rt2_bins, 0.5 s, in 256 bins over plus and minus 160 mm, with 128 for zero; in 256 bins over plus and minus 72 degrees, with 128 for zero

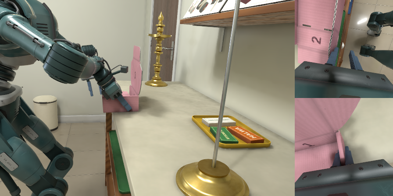R 452 -143 822, 63 0 -77, 0 -100 0, 9. L 326 111 816, 20 -24 -95, -98 1 -21, 35. Base. Camera 338 -1023 1096, 21 94 -25, 98 -20 6

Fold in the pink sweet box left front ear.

0 128 128 128 128 128 128 255 150 96 139 128 145 128 173 128 128 128
